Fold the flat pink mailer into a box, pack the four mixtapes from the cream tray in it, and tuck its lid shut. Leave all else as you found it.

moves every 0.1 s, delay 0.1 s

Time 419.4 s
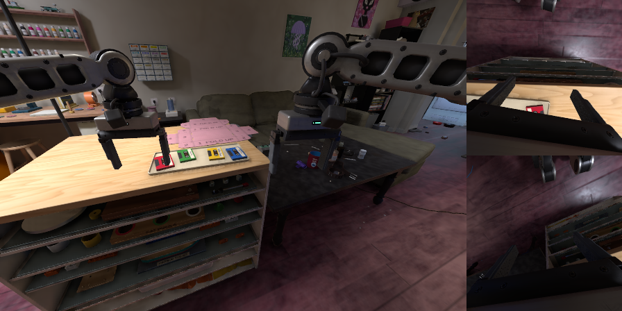C528 R536547325500600500401500486110e597505289 L440551336500600500401500486110e400507277

hold
R500497500 L500497500
R500490500e500491500 L500490500e500491500
R500482500e500482500 L500482500e500482500
R500477500e500478500 L500477500e500478500
R500478500e500479500 L500478500e500479500
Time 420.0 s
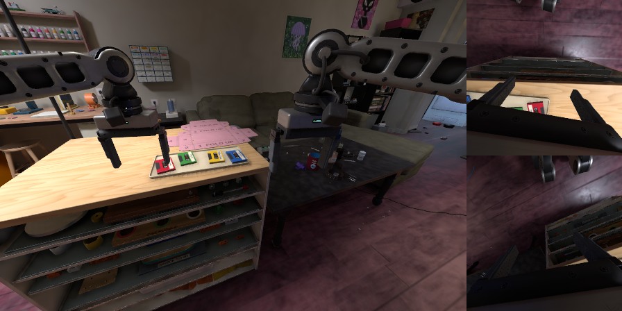C528 R536546325500600500401500486110e597506289 L440550336500600500401500486110e400508277

R500482500e500480500 L500482500e500480500
R500490500e501487500 L500490500e499487500
hold
R500501500
hold
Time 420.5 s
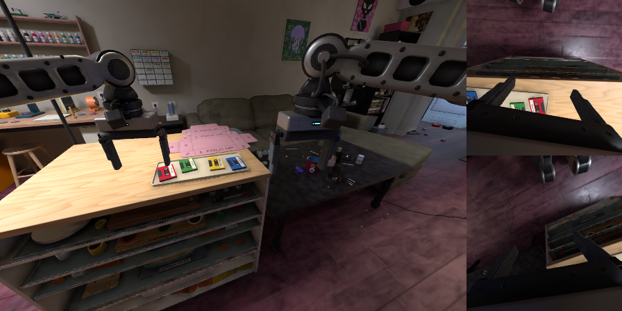C528 R536547325500600500401500486110e597505289 L440551336500600500401500486110e400507277

hold
hold
B500500502
B500500509
B500500519
B500500528
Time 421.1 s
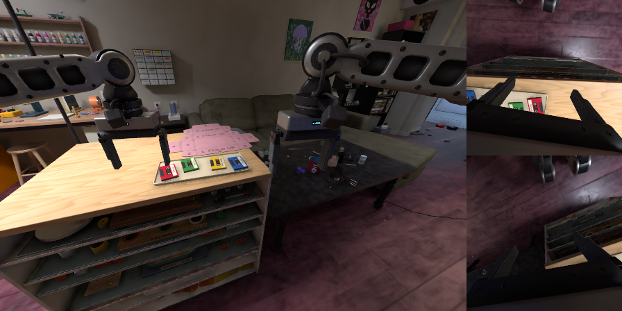C528 R536547325500600500401500486110e598505289 L440551336500600500401500486110e401507278

R499500500 L499500499 B500500536
B500500544
B500500552
L499500500 B500500559
B500500565
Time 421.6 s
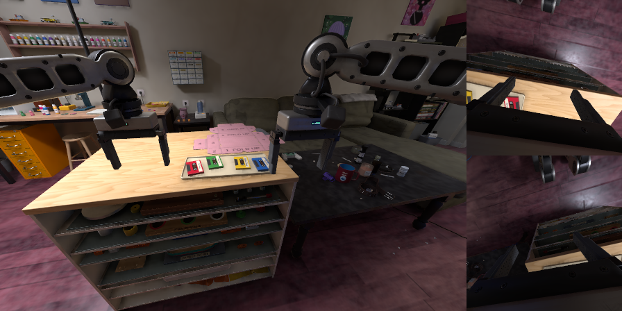C528 R535547325500600500401500486110e599505287 L440551336500600500401500486110e401507279

R499500500 B500500570
B500500574
B500500578
B500500580
B500500581
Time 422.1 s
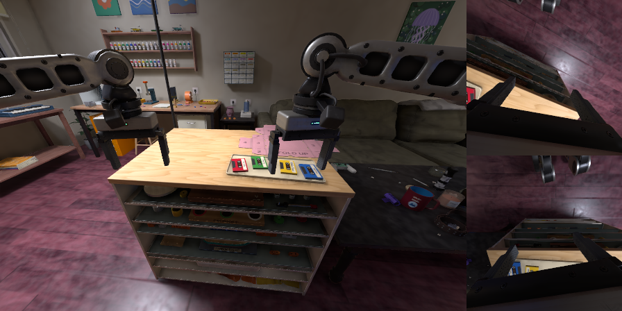C528 R535547325500600500401500486110e599505287 L440551336500600500401500486110e402507280

B500500581
B500500580
B500500578
B500500575
B500500571
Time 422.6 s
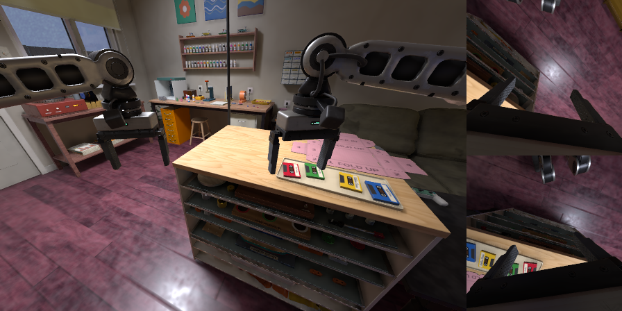C528 R535547325500600500401500486110e599505287 L440551336500600500401500486110e402507280

B500500566
B500500560
B500500553
B500500545
R501500500 B500500537
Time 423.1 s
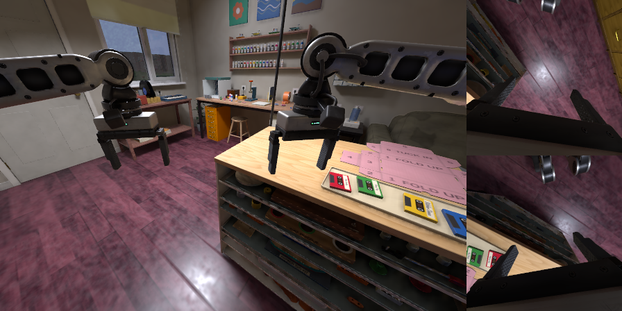C528 R535547325500600500401500486110e598505288 L440551336500600500401500486110e401507279

L501500500 B500500529
B500500521
B500500511
R501500500 L501500501 B502500502
B509500492
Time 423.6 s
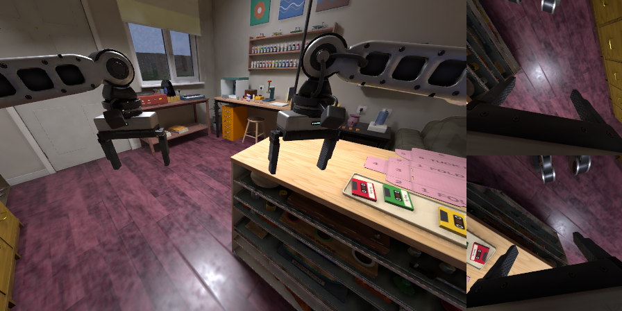C528 R536547325500600500401500486110e597505290 L440551336500600500401500486110e400507277

B520500483
L500501501 B532499474
R501500501 L501501501 B542499465
B550498458
B556498453
